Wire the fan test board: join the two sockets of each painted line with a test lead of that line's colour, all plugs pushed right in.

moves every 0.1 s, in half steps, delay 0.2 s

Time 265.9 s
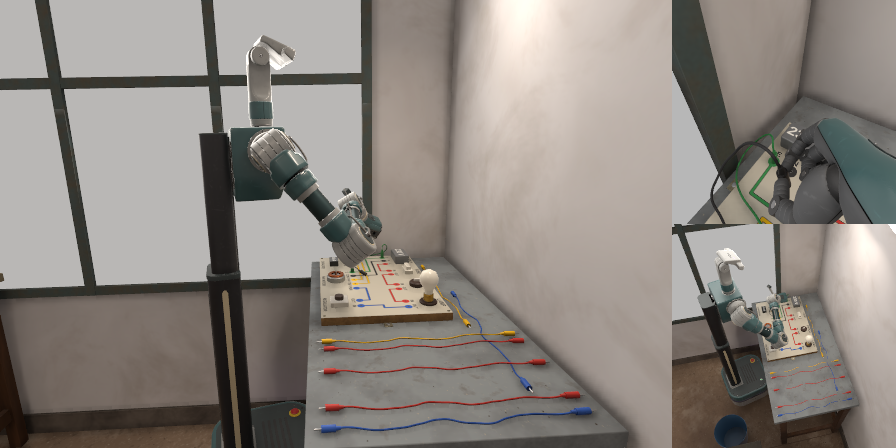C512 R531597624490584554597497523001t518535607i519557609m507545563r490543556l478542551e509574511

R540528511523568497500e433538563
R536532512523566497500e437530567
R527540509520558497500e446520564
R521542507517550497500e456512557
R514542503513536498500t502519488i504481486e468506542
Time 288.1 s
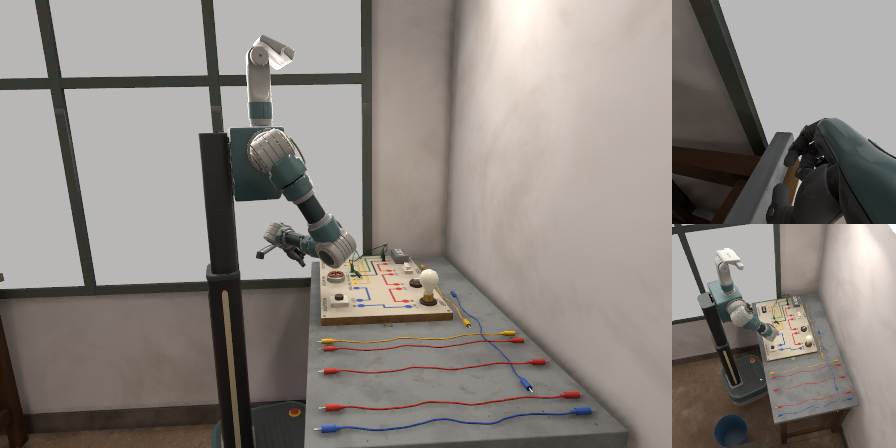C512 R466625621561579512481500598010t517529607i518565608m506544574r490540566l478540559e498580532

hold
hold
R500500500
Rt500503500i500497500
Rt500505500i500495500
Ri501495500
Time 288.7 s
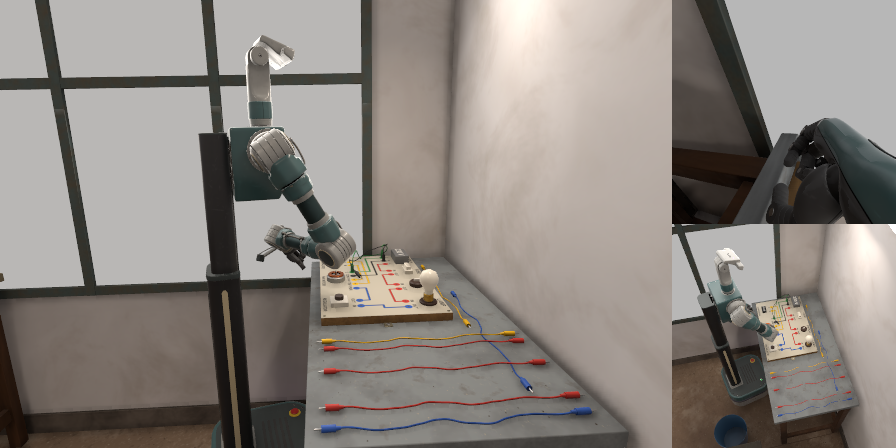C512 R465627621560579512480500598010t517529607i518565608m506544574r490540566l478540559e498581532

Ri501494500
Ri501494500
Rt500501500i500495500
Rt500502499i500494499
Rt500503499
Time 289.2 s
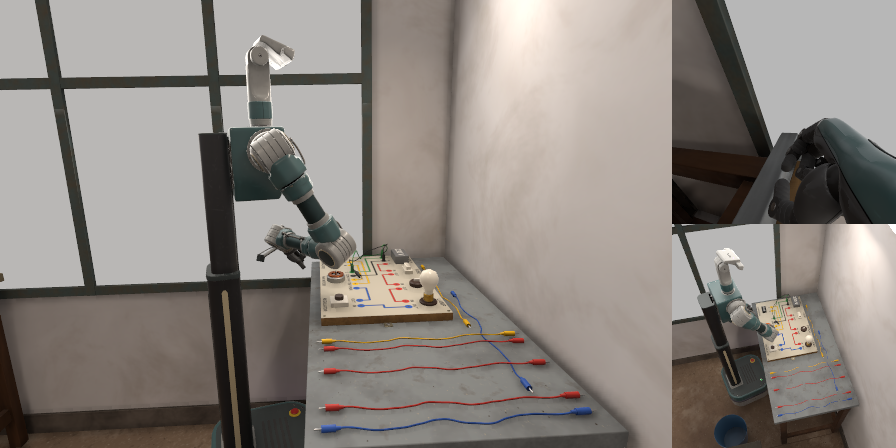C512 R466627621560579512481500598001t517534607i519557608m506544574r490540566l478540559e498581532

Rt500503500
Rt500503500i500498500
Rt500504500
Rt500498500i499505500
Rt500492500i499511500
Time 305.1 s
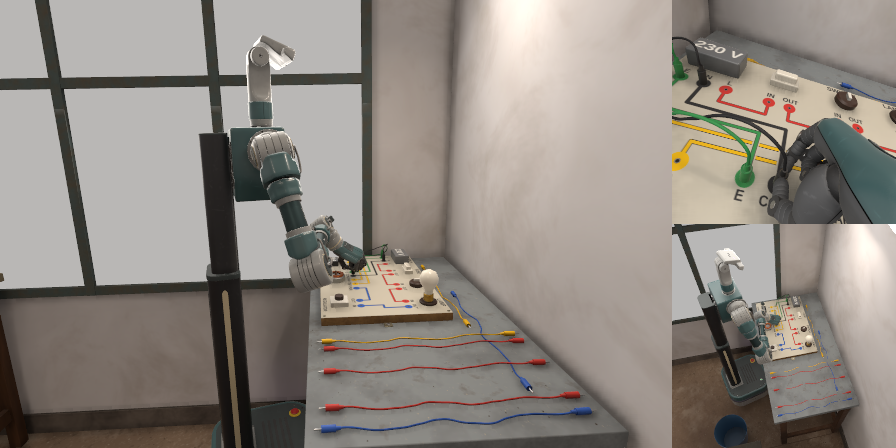C512 R514619586504594533599500488001t519534607i519556609m506545562r490543556l478542551e482584491

R496506499t503524484i505478482
R494510497i505477481
R494512497
R494514497
R496516499
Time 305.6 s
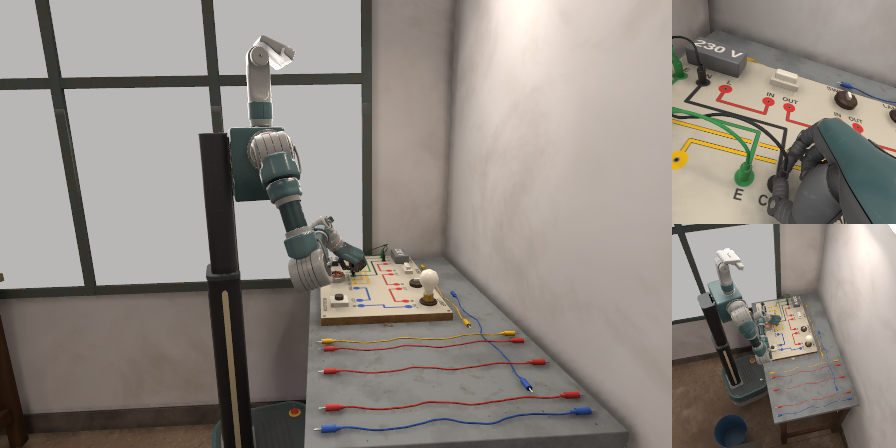C512 R514620586504594534599500488001t519534607i519556609m506545562r490543556l478542551e482584490

hold
hold
hold
hold
hold
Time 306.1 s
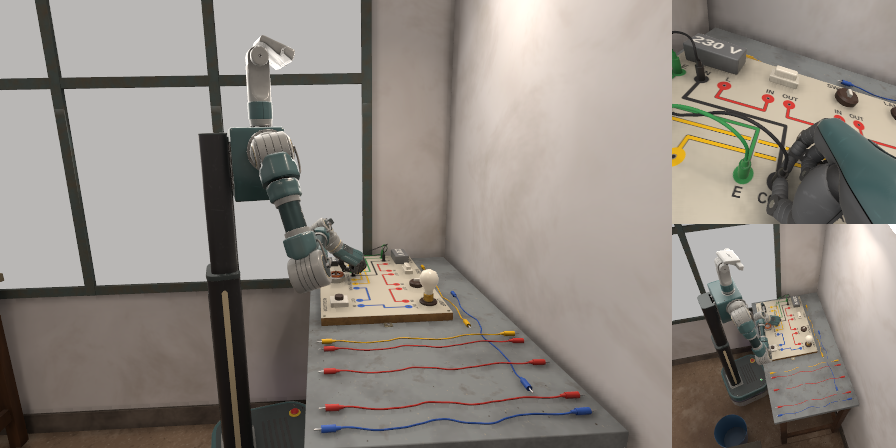C512 R513622585504594534599500488001t520534607i519556609m506545562r490543556l478542551e481584490

R494508500
R494510500
R494512500
R494512500500500500500
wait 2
Re507496496
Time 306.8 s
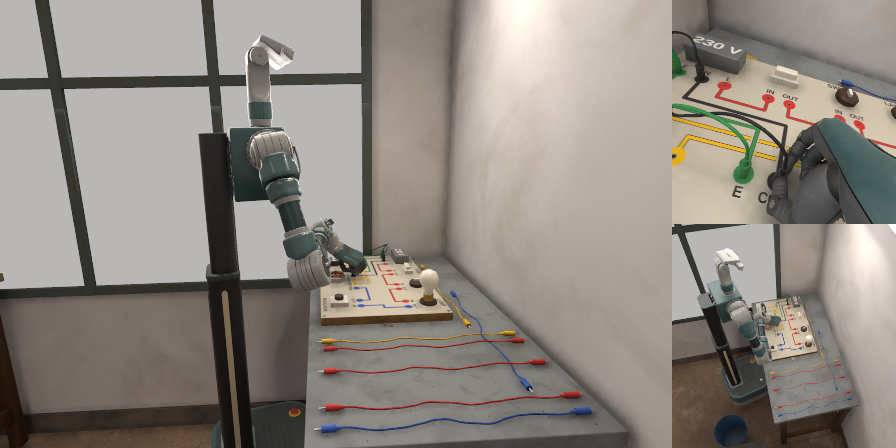C512 R513622585505594534599499488001t520534606i519556608m506545562r490543556l478542551e481584490

R493512502e535486495
Re562474496
Re574466499
Re575464503
Re574462507
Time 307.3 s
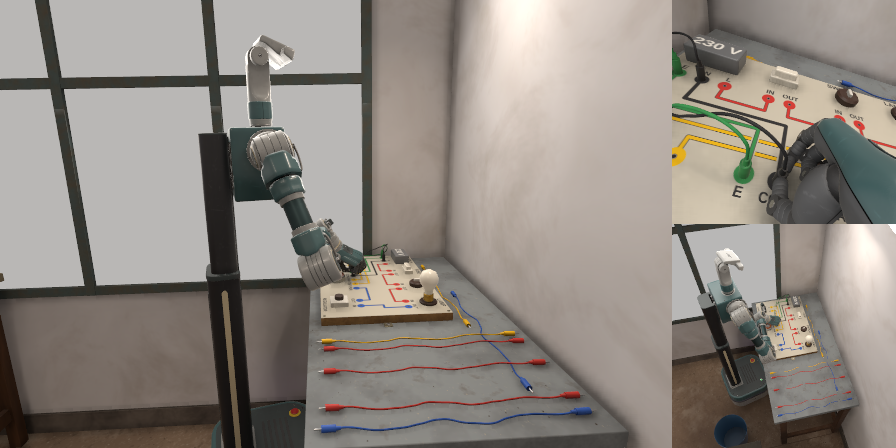C512 R513622586505594534599499488001t520534606i519556608m506545562r490543556l478542551e488581490

Re571460513
R493512499e568458516
Rt501524484e565456522
Re563454527
Re560452530
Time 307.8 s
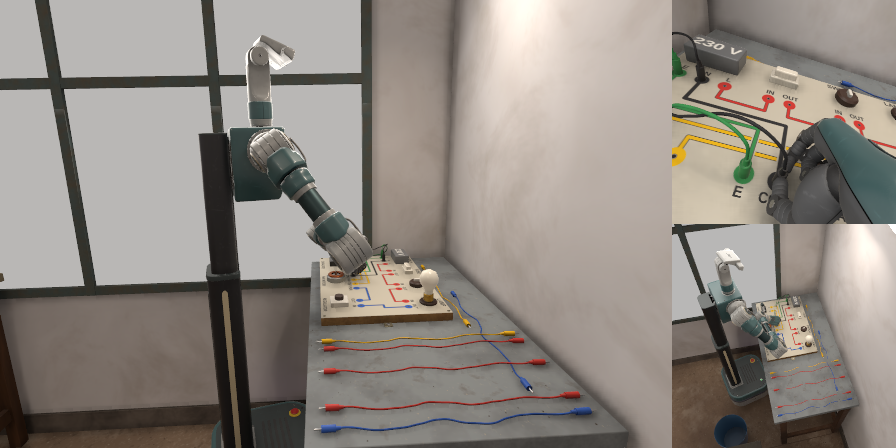C512 R514622586505594534599499488001t520534606i519556608m506545562r490543556l478542551e507571493

Re557450536
Re553448540
R493514499e546452539
Re526472525
hold
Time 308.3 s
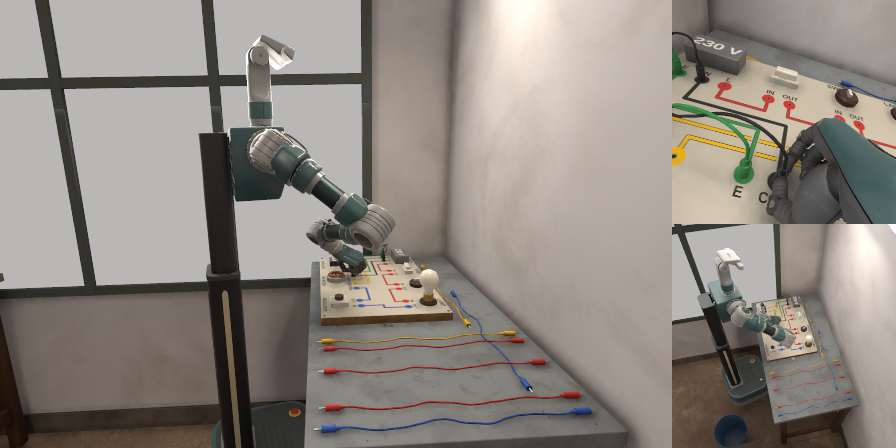C512 R514621586505594534599499488001t520534606i519556608m506545562r490543556l478542551e523558502

hold
Rt500521487i505479484
R493514496499500501500t500509496i502490495
Rt500499500i500499500
R493512499i500501500
Rt500497500i499502500
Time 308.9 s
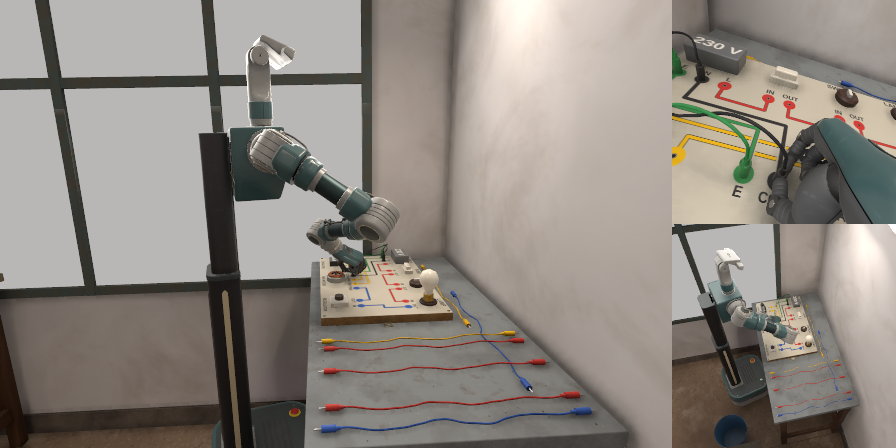C512 R514622586505594534599499488001t520534606i519557608m506545562r490543556l478542551e527554505

Rt500497501i499503500
R497500503t500495501i499505500m500500501
Rt499496500i499507499m500499505r500500503l500500503
Rt498498499m500499506r500499504l501498505
Rt498500500i500502500m500500506r500498507l501497505
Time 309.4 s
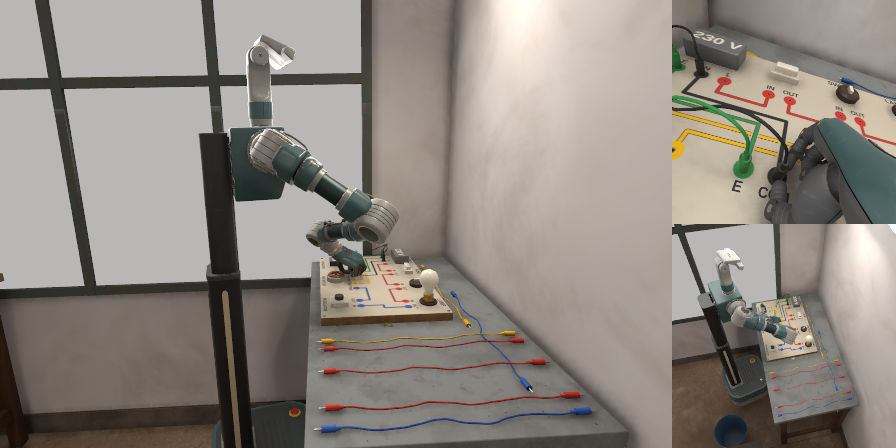C512 R513623585504594534599500488008t520530607i518561608m506545563r490543556l478542551e526554505

Rm500500506r500499504l501498504
R497500500m500499505r500500503l500500503
R497498500r500500502l500500502
R496494496m500500502r500500502l500500502
R497490492
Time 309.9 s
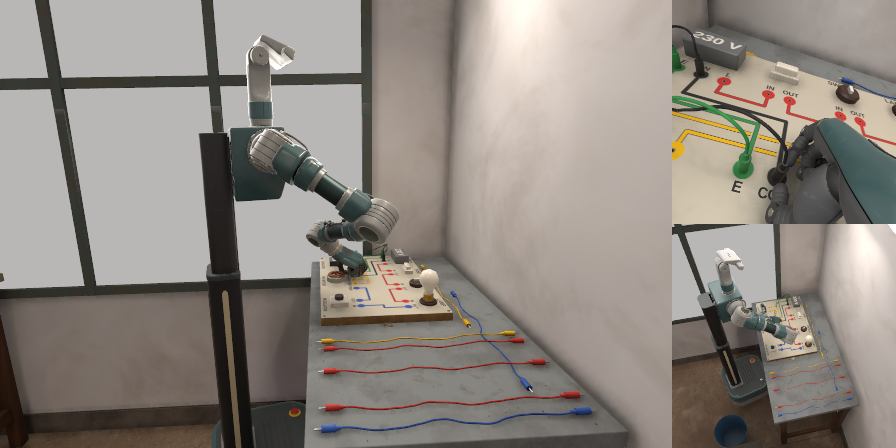C512 R513623585504594534599500488010t518529607i518565608m506543573r490541563l478540558e526554505

R498478484r500499501
R501466476499502501500r500499501
R511454463496512507500e511468466
R520448450492520514500e512460459
R532448436488532521500e509454448
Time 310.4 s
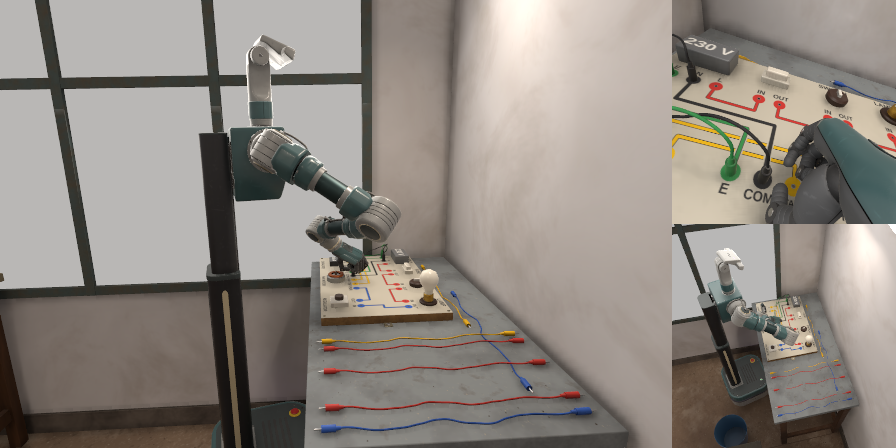C512 R513619582504594534599500487010t518529607i518565608m506544574r490541565l478539559e527552501

R538454420482542527500e503452439
R535462403479548533500e493452429
R528470393478550534500e486454422
R517478385476552536500e476458421
R507486381475552537500e469462423
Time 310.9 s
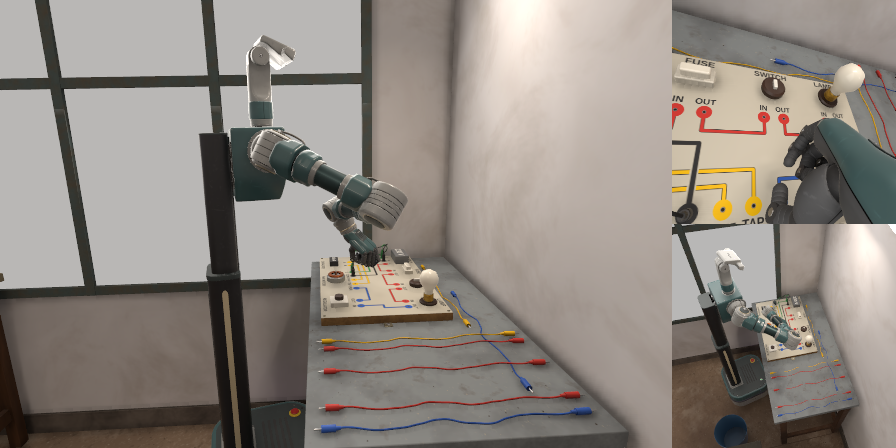C512 R522606560491597521586518452010t518529607i518565608m506544574r490540566l478539559e528541487

R495494378477552539500e462462421
R488500377477552539500
R481504376478552537500
R475510376478552537500
R468516377479550536500
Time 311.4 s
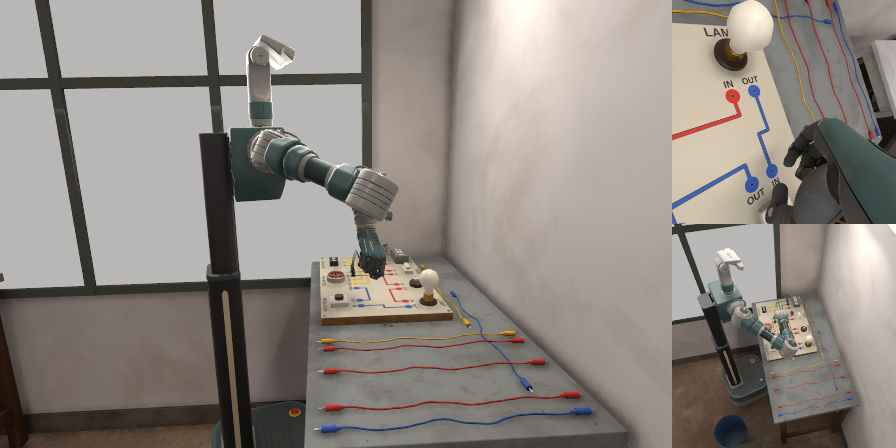C512 R521603527466593512545528415010t518529607i518565608m506544574r490540566l478539559e520530467

R461520379479550536500
R453526382481550531500
R449534386482550530500
R440542395485548527500
R433550402486546526500
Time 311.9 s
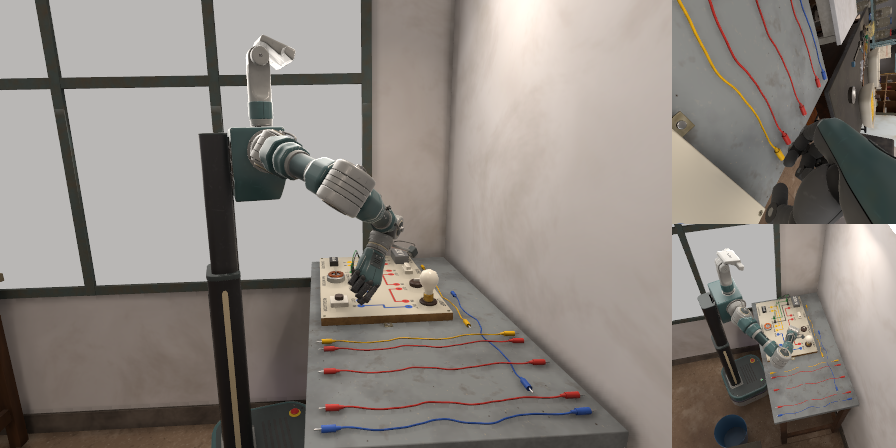C512 R511608495445581518494518402010t518529607i518565608m506544574r490540566l478539559e505524451

R432552418488542521500
R438548434490536516500
R451538455493526510500
R466526472496516507500
R481514488499508504500
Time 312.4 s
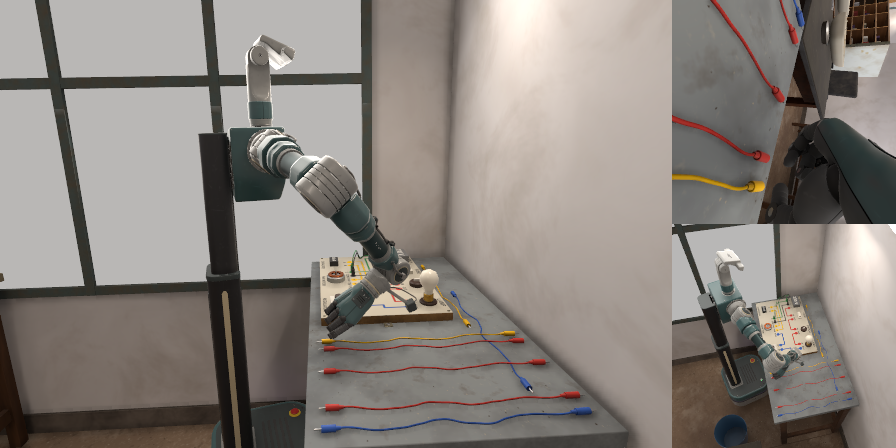C512 R495620473439572533455503411010t518529607i518565608m506544574r490540566l478539559e495522445

R491506497
hold
hold
R503508503499500499500t499498500i499501500
R507518504e517510511
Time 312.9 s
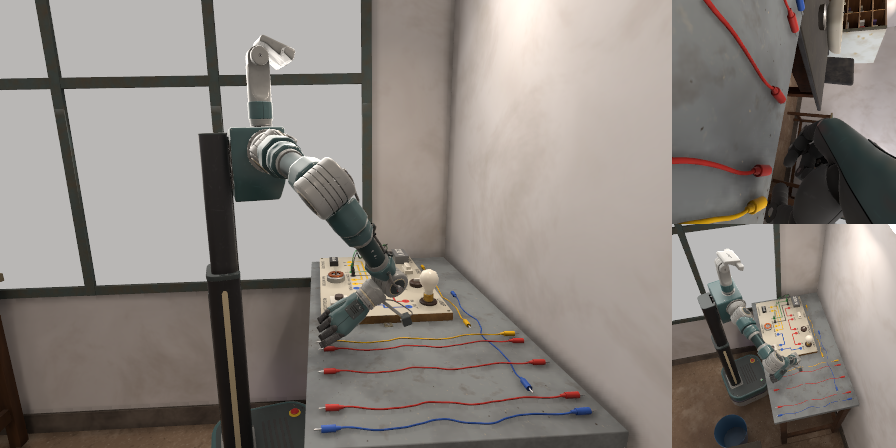C512 R492623470439571535451501413010t518529607i518565608m506544574r490540566l478539559e494523444

R507526504499500499500i500501500
R506530503499500499500
R500526500
R497518500
hold
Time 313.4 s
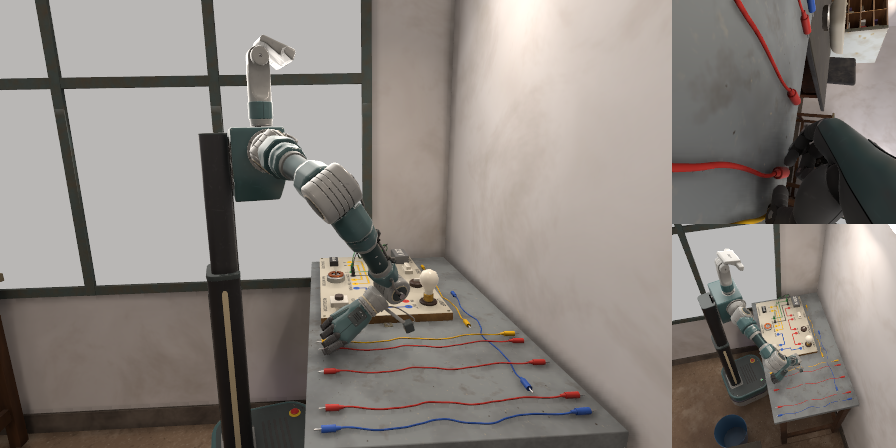C512 R493629471440572535450500413012t517527607i518566608m506544574r490540566l478539559e497526447

R499508501t501500500i500501500
Ri500501501
hold
Rt501502501i500499501
R500504500t501504501i500496501
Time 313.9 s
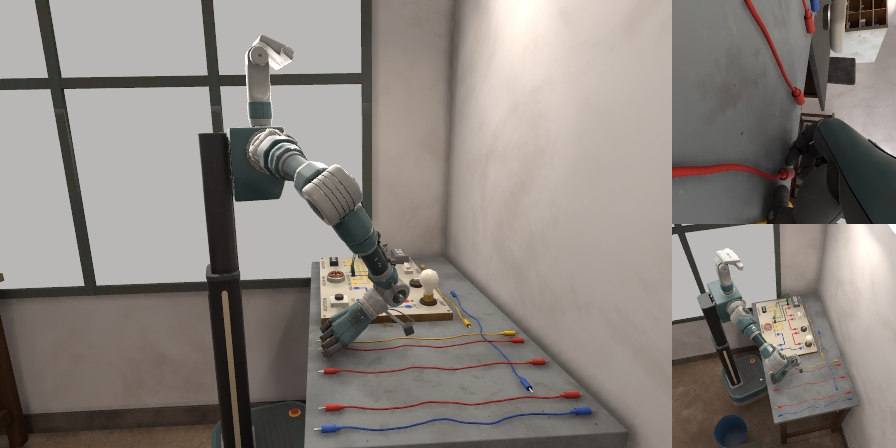C512 R493630471440572534450500413012t516528606i517566607m506544574r490540566l478539559e498527448

R500502500
R499502501t501504500i500496501
Ri500495500
Ri501495500
Rt501502500
